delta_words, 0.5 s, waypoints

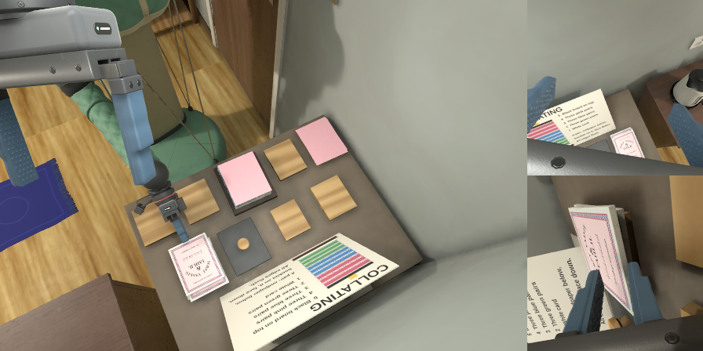R -223 1011 206, 41 47 -78, -22 88 42, 24. L -155 268 113, 11 69 -72, -97 22 6, 110. Base. Camera 1859, 2 93 38, 100 -2 0

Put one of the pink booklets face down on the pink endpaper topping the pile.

R right 7 down 11 near 13 tipaway 0 L right 1 B500500500
